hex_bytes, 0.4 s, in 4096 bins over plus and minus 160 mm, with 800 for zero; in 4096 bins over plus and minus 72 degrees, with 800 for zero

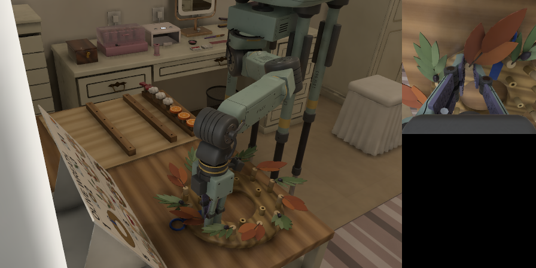R 51 614 625, 1 100 0, -60 1 80, 14. Base. Camera 672, 3 52 85, 100 -5 0

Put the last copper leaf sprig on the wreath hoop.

7FF8057597FE803800C31800800800
